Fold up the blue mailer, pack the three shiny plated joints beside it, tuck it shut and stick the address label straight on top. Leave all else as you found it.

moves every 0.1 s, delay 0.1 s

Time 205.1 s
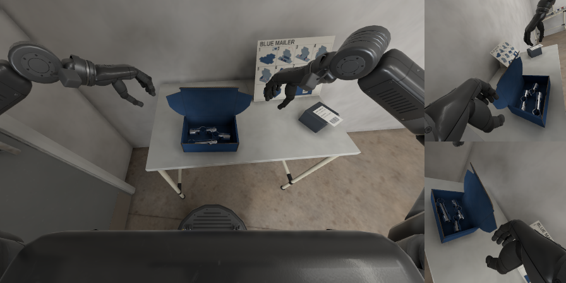C557 R557585345503600506436497576036t515522624i521572625m504572625r487573621l473575609e628561276 L446579343527596506432523431036t515478625i521428626m504428625r488427621l472425609e369555264 E500555

R512503499502481498500 L485506500503517509500
R512503499502481499500 L486507500504517509500
R513503500502481499500 L486507500505517509500
R513503499502480498500 L487506500505517508500
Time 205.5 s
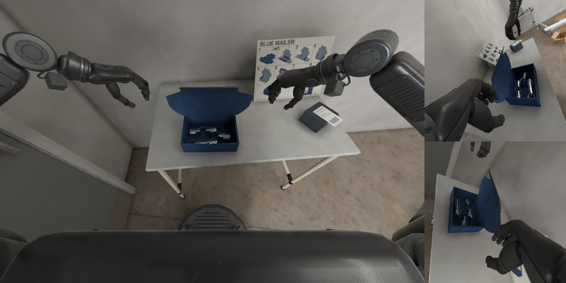C557 R562586345503599510417497556036t515522624i521572625m504572625r487573621l473575609e630562272 L439582343516599505415517450036t515478625i521428626m504428625r488427621l472425609e370556267 E500555

R512503499502480498500 L487506500505516507500
R512503499502481498500 L487507501505516507500
R513503499502481498500 L487507501506517507500
R513503499502480498500 L488507500506517508500
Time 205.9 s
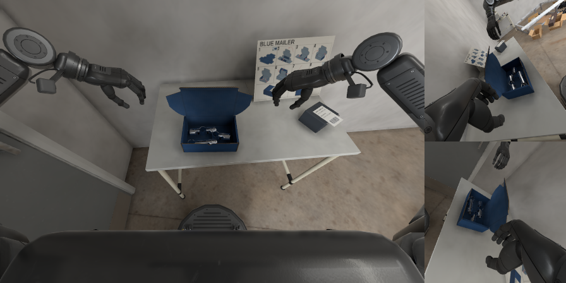C557 R568588345502599514404498528036t515522624i521572625m504572625r487573621l473575609e630563272 L433586344507599511403510476036t515478625i521428626m504428625r488427621l472425609e371557269 E500555

R512503499502480498500e499499502 L487507500505517508500e502498505
R512503499502481498500 L488507500505517507500
R512503499502482499500 L488506500505516507500
R508502499502488499500 L492504499503510504500
